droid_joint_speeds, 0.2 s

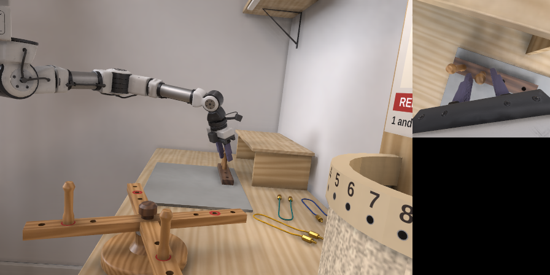R joints -27 93 98 74 102 70 -53, 931 -102 77, 38 1 -93, 3 -100 0, 38. Torso joints 625. Base. Camera 247 -1033 331, 53 83 -16, 85 -52 9

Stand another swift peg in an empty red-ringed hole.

[0.02, -0.04, 0.03, -0.05, 0.02, -0.04, 0.02, 0.65, 0.000, 0.000, 0.000, 0.00]
